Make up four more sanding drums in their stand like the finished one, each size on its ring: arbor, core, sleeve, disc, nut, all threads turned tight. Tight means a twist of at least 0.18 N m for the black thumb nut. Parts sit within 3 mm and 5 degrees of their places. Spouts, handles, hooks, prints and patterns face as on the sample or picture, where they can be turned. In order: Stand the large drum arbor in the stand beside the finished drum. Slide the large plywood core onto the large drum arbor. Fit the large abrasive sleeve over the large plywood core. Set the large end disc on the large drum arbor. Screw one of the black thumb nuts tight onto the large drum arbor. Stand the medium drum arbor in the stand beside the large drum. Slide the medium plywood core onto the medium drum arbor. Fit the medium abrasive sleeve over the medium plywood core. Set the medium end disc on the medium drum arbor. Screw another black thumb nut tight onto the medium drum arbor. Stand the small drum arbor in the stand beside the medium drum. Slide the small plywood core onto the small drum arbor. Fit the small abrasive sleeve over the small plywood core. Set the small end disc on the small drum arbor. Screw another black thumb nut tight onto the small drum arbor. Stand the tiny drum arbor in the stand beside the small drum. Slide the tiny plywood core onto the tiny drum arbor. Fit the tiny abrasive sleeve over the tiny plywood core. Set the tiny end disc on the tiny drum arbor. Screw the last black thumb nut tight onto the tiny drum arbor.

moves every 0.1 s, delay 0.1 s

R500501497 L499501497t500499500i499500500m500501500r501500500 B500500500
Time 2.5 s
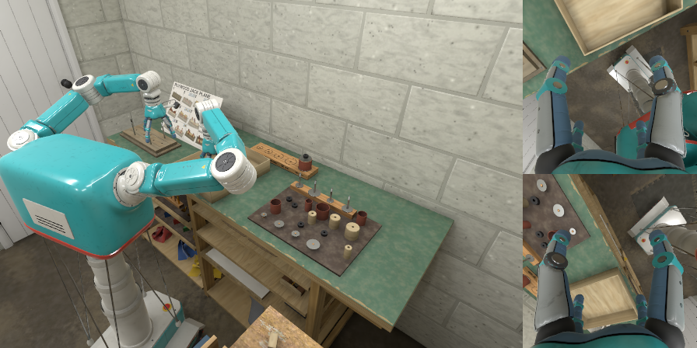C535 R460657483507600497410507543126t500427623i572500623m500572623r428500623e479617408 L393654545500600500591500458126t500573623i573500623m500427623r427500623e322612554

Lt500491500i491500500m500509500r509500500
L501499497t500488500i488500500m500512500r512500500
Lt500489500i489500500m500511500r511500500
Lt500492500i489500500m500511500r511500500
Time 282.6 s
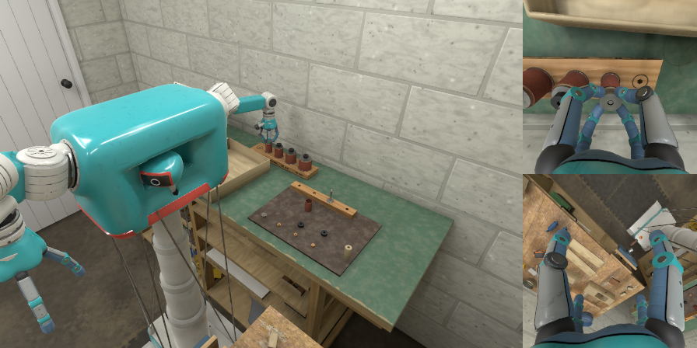C535 R407611325495600493568509573126t500427623i572500623m500572623r428500623e335573326 L506699610499600500400499493025t500518623i518500623m500480623r478500623e445637565

Li494499497m499514494r510497496
Li494499497m499514494r510497496
L498502498t500493497i494499498m499514494r510497496
L498505498i494499498m499514494r510497496
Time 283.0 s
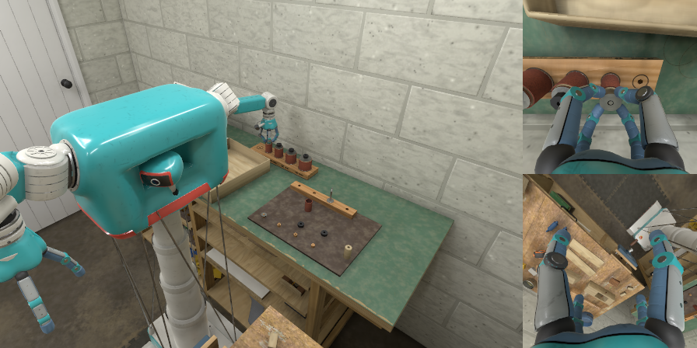C535 R407611325495600493568509573126t500427623i572500623m500572623r428500623e335573326 L506699610499600500400499493025t500518623i518500622m500480623r478500623e445637565

L499506497i494499498m499514494r510497496
L499504497i494499498m499514494r510497496
L498503498i494499498m499514495r510497497
Li494499498m499513495r509497497
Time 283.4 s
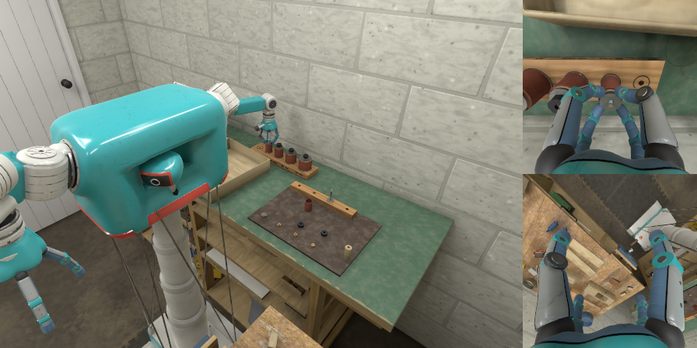C535 R407611325495600493568509573126t500427623i572500623m500572623r428500623e335573326 L506701610499600500400499494025t500518623i518500623m500480623r478500623e446638564

Li494499498m499513495r510497497
Li494499498m499513495r511497496
Li494499498m499513495r511497496
L498502498t500496499i497499499m499507498r506498498
L498501498t500499500i500500499m500501500r499500500
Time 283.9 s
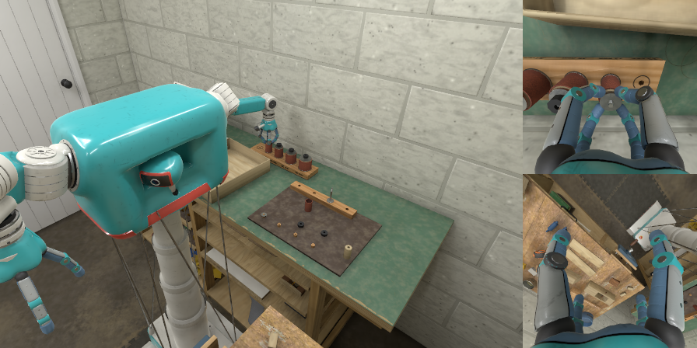C535 R407611325495600493568509573126t500427623i572500623m500572623r428500623e335573326 L506701610500600500400500494025t500518623i518500623m500480623r478500623e445638564

L498500498t500501500i501500500m500499500r498500500
L499500498500500500500t500502499i503500500m500497500r497500500
L499495496t500504499i504500500m500496500r497500500
L500484493t500507500i508500500m500494500r495500500
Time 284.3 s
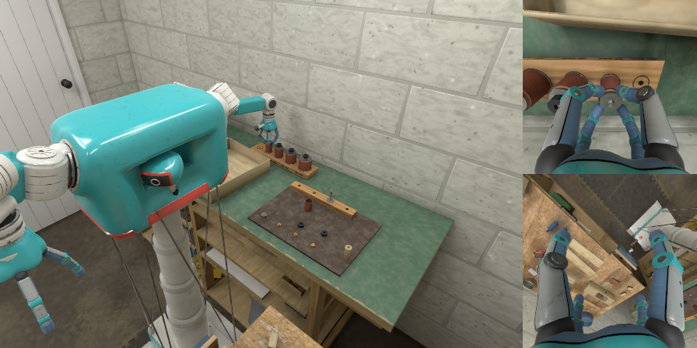C535 R407611325495600493568509573126t500427623i572500623m500572623r428500623e335573326 L506701610499600500400499494029t500520623i519500623m500478623r475500624e445638564

L502477483500498500500m500496500r497500500
L506478467500496500500r499500499
L508484454500494500500m500499500
L510491448499492500500r501500500
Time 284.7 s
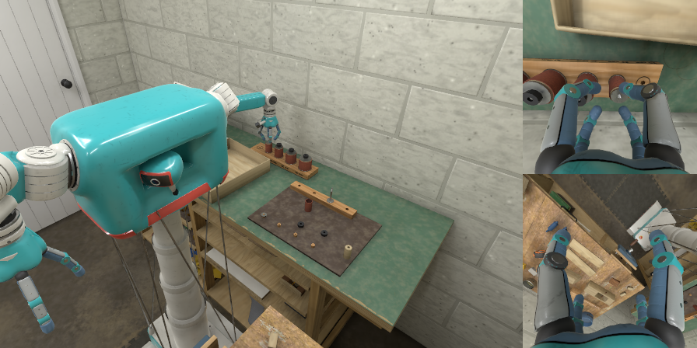C535 R407611325495600493568509573126t500427623i572500623m500572623r428500623e335573326 L508693603499600501400500491040t500527623i526500623m500473623r472500623e442636564

L511496446499491500500
L511499446499491500500
L511500446499491500500e518522492
L510500445499490500500
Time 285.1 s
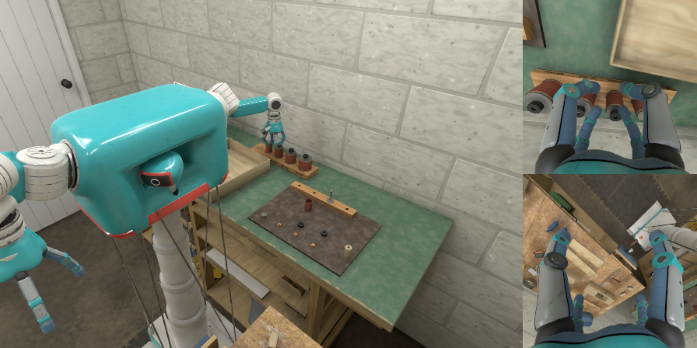C535 R407611325495600493568509573126t500427623i572500623m500572623r428500623e335573326 L512690583499600501402500480040t500527623i527500623m500473623r472500623e440641561

L510500446500489500500
L510500447500488500500e523510499
L511501446499488500500e525502505
L511501446499488500500e529496510
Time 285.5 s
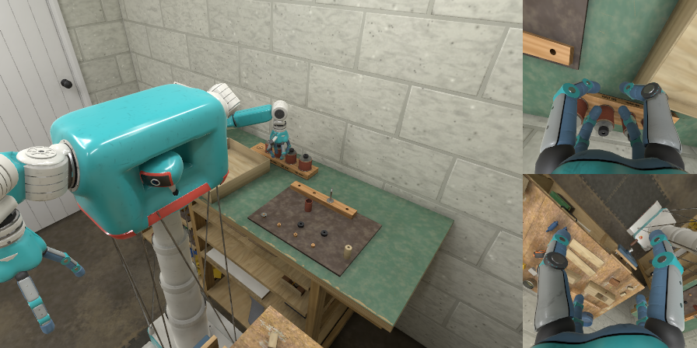C535 R407611325495600493568509573126t500427623i572500623m500572623r428500623e335573326 L518690557500600501407500462040t500527623i527500623m500473623r473500623e445649557

L510500447500488500500e533493512
L510500446500487500500e538491512
L510500446499487500500e544491509
L510500446499487500500e549491506
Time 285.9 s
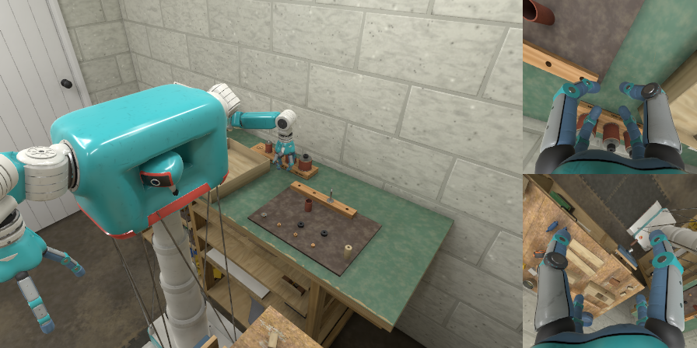C535 R407611325495600493568509573126t500427623i572500623m500572623r428500623e335573326 L523690534500600501416500446040t500527623i527500623m500473623r473500623e456646561

L510501447499488500500e552491502
L511501446499488501500e553496494
L510501446500488501500e552501487
L510502445500489500500e551502482
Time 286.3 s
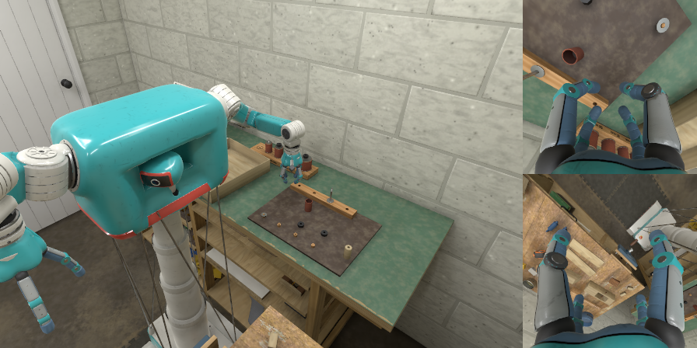C535 R407611325495600493568509573126t500427623i572500623m500572623r428500623e335573326 L528690510500600500427500432040t500527623i527500623m500473623r473500623e479643561

L510505447499490500500e544506477
L510509448499490500500e536513471
L508515453500491500500e529511472
L506522461500492500500e518510477
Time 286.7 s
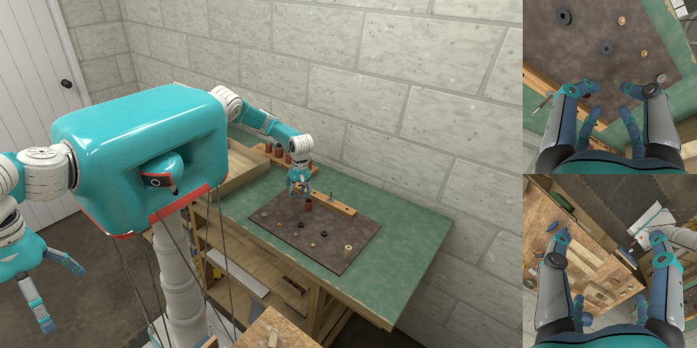C535 R407611325495600493568509573126t500427623i572500623m500572623r428500623e335573326 L533692488500600500438500421040t500527623i527500623m500473623r473500623e501648549

L504523474499494500500
L501519487499496500500
L499513495
L498508498
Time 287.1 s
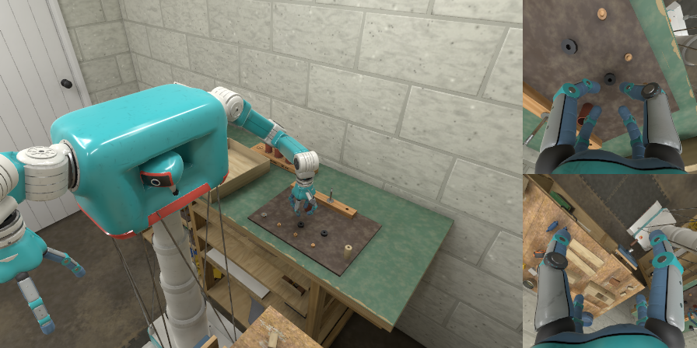C535 R407611325495600493568509573126t500427623i572500623m500572623r428500623e335573326 L536701476500600500446500416040t500527623i527500623m500473623r473500623e506653539

L499505499
hold
L498502499
hold
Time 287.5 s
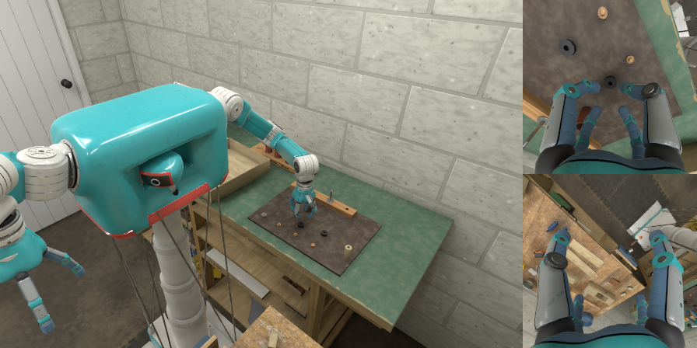C535 R407611325495600493568509573126t500427623i572500623m500572623r428500623e335573326 L536703476500600500446500416040t500527623i527500623m500473623r473500623e505654539

hold
hold
L498513498
L498525499
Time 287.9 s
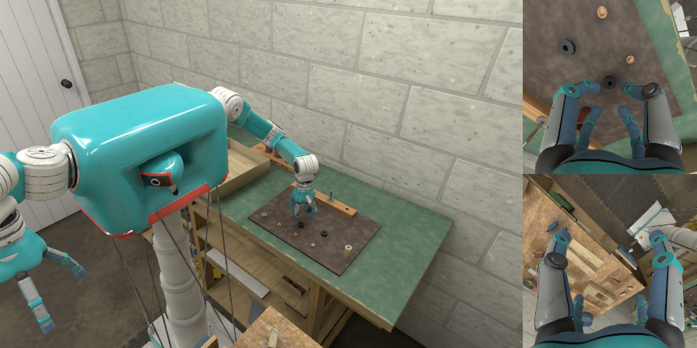C535 R407611325495600493568509573126t500427623i572500623m500572623r428500623e335573326 L536704476500600500446500416040t500527623i527500623m500473623r473500623e505654539

L498530500
L498528499
L498520499
L499512499
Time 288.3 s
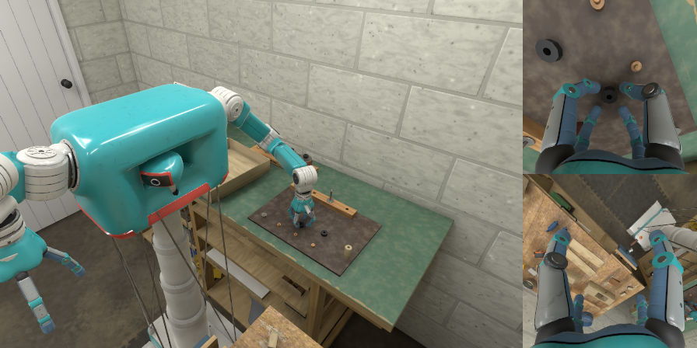C535 R407611325495600493568509573126t500427623i572500623m500572623r428500623e335573326 L536715476500600500446500416040t500527623i527500623m500473623r473500623e502658538

L499506499
L499503499
hold
hold
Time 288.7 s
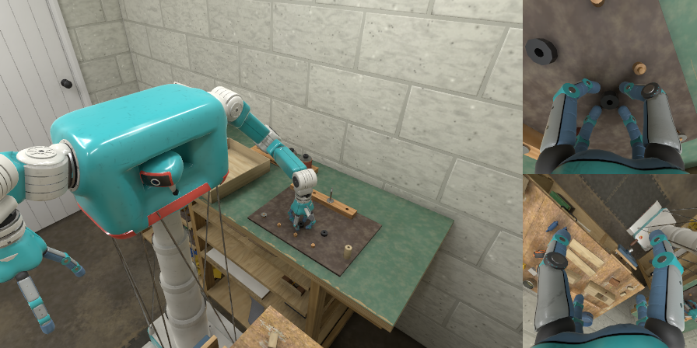C535 R407611325495600493568509573126t500427623i572500623m500572623r428500623e335573326 L536719476500600500446500416040t500527623i527500623m500473623r473500623e501658537

hold
Lt500494500i495500500m500505500r506500500
hold
Lt500494500i495500500m500505500r506500500
Lt500494500i495500500m500505500r506500500
Lt500494500i495500500m500505500r506500500
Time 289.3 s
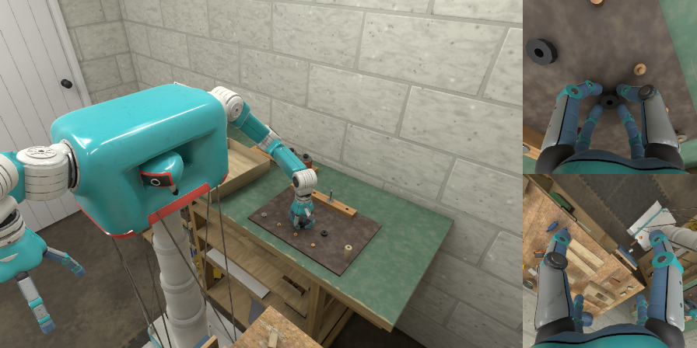C535 R407611325495600493568509573126t500427623i572500623m500572623r428500623e335573326 L536719476500600500446500416031t500521623i523500623m500477623r478500623e501658537

L498501499t500494500i495500500m500505500r506500500
Lt500494500i495500500m500505500r506500500
Lt500499500i495500500m500501500r502500500
Lt500497498i496500498m500505498r505500498
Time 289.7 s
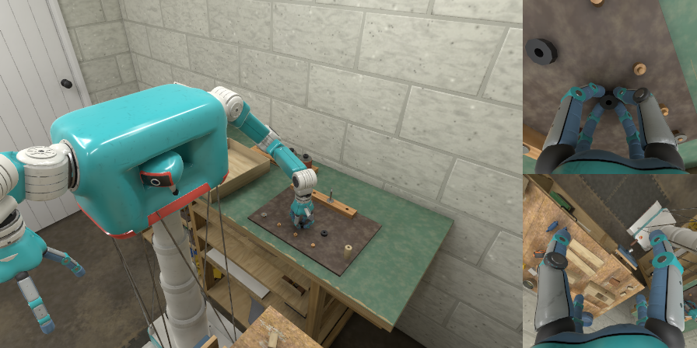C535 R407611325495600493568509573126t500427623i572500623m500572623r428500623e335573326 L536719476500600500446500416021t500516624i518500624m500481624r483500624e501658537

Lt500491495i489500494m500513494r513500493
Lt500486492i483500490m500519490r519500489
Lt500489495i486500493m500516492r516500492
L499495499500499500500i487500494
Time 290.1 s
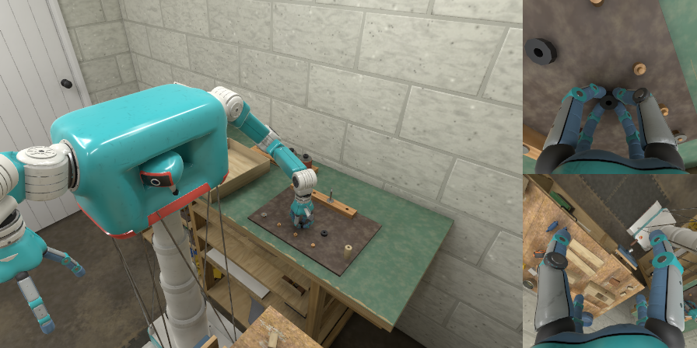C535 R407611325495600493568509573126t500427623i572500623m500572623r428500623e335573326 L536719476500600500446500416019t500515623i517500623m500482623r484500623e501659537

L498486500m500515493
L497477505500497500500
L495469512500494501500
L493467521500491500500e494479528
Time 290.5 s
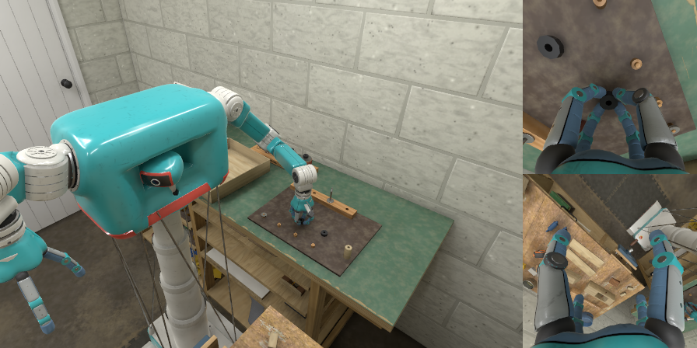C535 R407611325495600493568509573126t500427623i572500623m500572623r428500623e335573326 L536714476500600500447500415019t500514623i517500623m500482623r484500623e501657539

L491472530500489500500
L490479536500488500500
L489485540501487501500
L488490542501486501500
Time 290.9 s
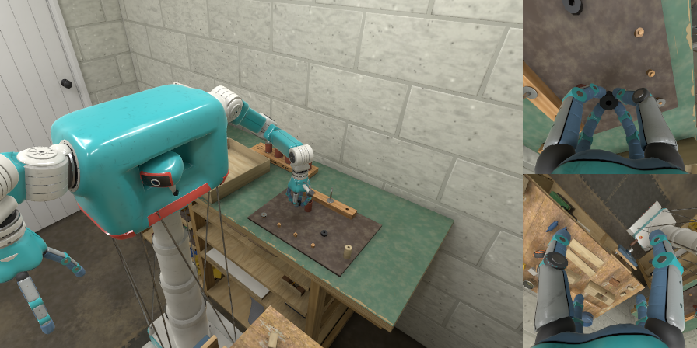C535 R407611325495600493568509573126t500427623i572500623m500572623r428500623e335573325 L533700490500600499463499407019t500514623i517500623m500482623r484500623e496649551

L489493542500486500500
L489495542500485500500
L489496542500484500500
L488496543500483500500
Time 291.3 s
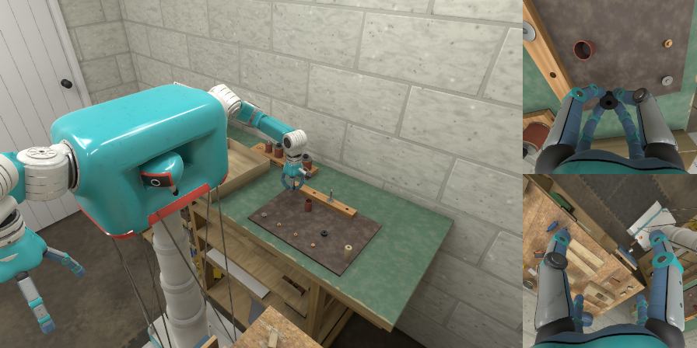C535 R407611325495600493568509573126t500427623i572500623m500572623r428500623e335573325 L529697507500600499481499402019t500514623i517500623m500482623r484500623e480641563

L489496543501483500500
L489496543501482500500
L489497543500482500500
L489496543500482500500e470498499
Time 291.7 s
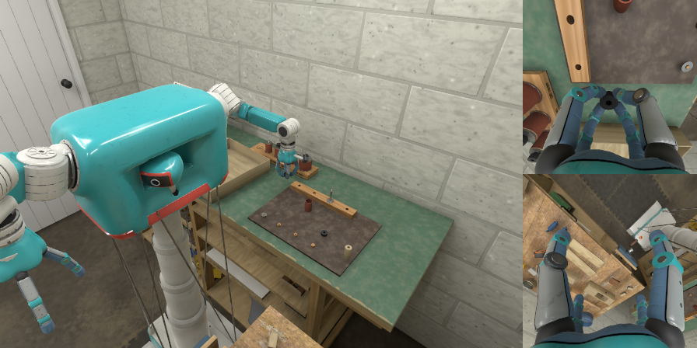C535 R407611325495600493568509573126t500427623i572500623m500572623r428500623e335573325 L524694529500600499511499401019t500514623i517500623m500482623r484500623e463635568

L489496544501482500500e474506494
L489496543501482500500e479512491
L489496543500482500500e485512491
L489496543500482500500e491506495
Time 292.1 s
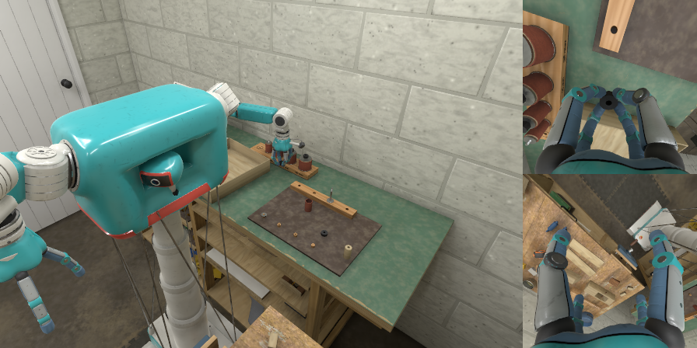C535 R407611325495600493568509573126t500427623i572500623m500572623r428500623e335573325 L520692549500600500538500407019t500514623i517500623m500482623r484500623e447635566

L490496542500483500500e498507495
L490496543500483500500e502511494
L490496543501483500500t500489494i486500493m500516492r516500492
L489496543501484500500t500490495i487500494m500515493r515500493
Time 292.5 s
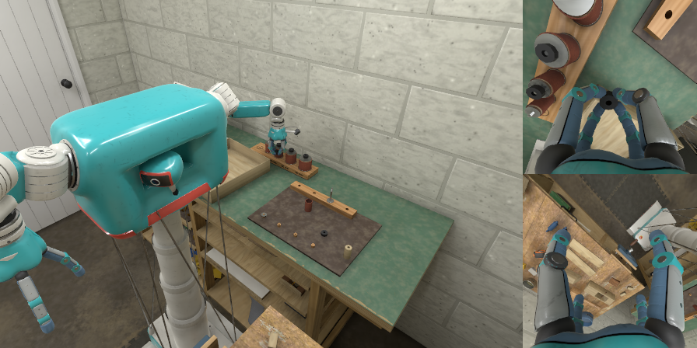C535 R407611325495600493568509573126t500427623i572500623m500572623r428500623e335573326 L515690569500600499561499421019t500514623i517500623m500482623r484500623e440638563

L489496543500485500500
L490497543500486500500
L490498544501486500500
L489500543501487500500
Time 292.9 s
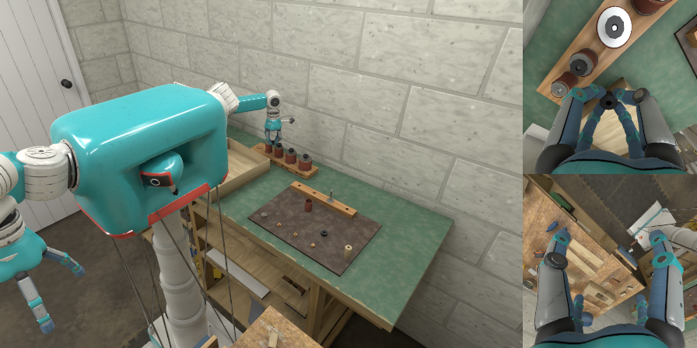C535 R407611325495600493568509573126t500427623i572500623m500572623r428500623e335573326 L511688586500600499576499435019t500514623i517500623m500482623r484500623e439636563

L490503539501488500500
L492507532500490500500
L494511523500492500500
L496511512501495500500
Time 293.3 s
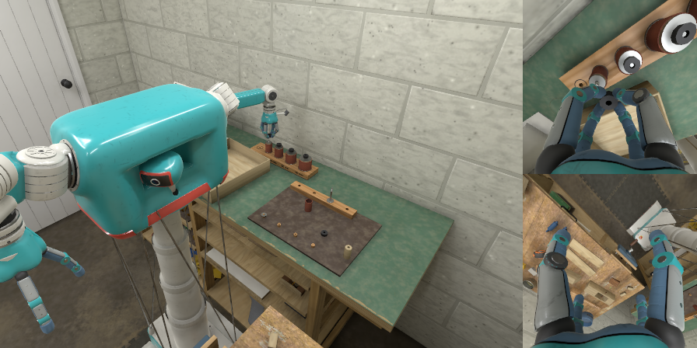C535 R407611325495600493568509573126t500427623i572500623m500572623r428500623e335573326 L507689605500600499587500451019t500514623i517500623m500482623r484500623e443634565

L497510503501498500500
L498508499
L499505498
L499503498
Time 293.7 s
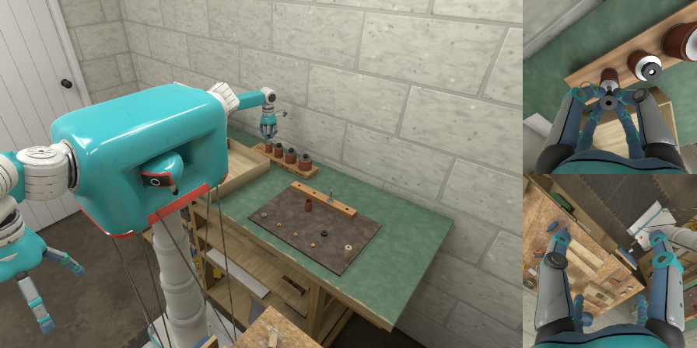C535 R407611325495600493568509573126t500427623i572500623m500572623r428500623e335573326 L506694610500600500590500457019t500514623i517500623m500482623r484500624e444635565

L499502498
hold
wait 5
L500501498
L501503497
